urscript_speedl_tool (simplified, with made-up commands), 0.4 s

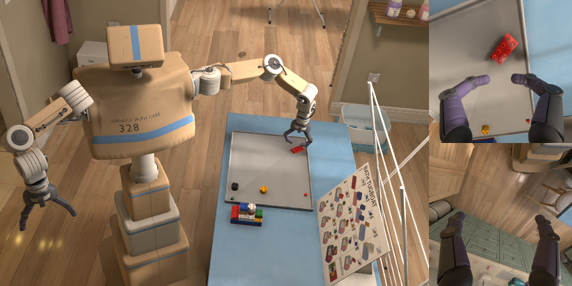R -450 1064 839, 0 100 0, 92 0 40, 126, tips 0 -74 146, 0 74 147. L 454 1364 1566, -1 100 -1, 94 1 -33, 34, tips 0 26 130, 0 -25 130. Base. Camera 1431, 3 66 75, 100 -5 0

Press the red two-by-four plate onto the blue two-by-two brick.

right: speedl(in_tool([-0.001, 0.000, 0.001, 0.00, 0.00, 0.00]), a=5)
right: rq_move(0)
right: set_thumb([0.000, 0.000, 0.000])
right: set_index([0.000, 0.000, 0.000])
left: speedl(in_tool([0.071, 0.019, 0.059, -0.01, 0.00, -0.18]), a=5)
left: rq_move(187)
left: set_thumb([0.000, 0.000, 0.000])
left: set_index([0.000, 0.000, 0.000])
set_base([0.000, 0.000, 0.000])
